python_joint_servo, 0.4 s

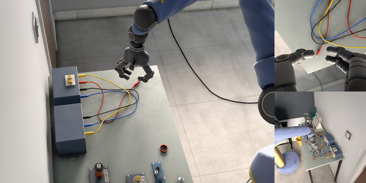R joints 27 120 -38 121 -69 18 150, 394 -724 83, 1 0 -100, 74 -68 1, 33, tips 0 -28 158, 15 27 160, -15 27 160. Torso joints 566. Base. Camera 882 181 1248, -31 -55 -77, -90 42 6
arm.servo_j([0.476, 2.098, -0.668, 2.113, -1.205, 0.319, 2.627])
arm.gripper.move(0.033)
arm.move_thumb(0.000, -0.028, 0.158)
arm.move_index(0.015, 0.027, 0.160)
arm.move_middle(-0.015, 0.027, 0.160)
torso.move(0.566)
base.move(0.000, 0.000, 0.000)

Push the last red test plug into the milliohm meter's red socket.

arm.servo_j([0.501, 2.064, -0.789, 2.097, -1.157, 0.253, 2.791])
arm.move_thumb(0.000, -0.028, 0.159)
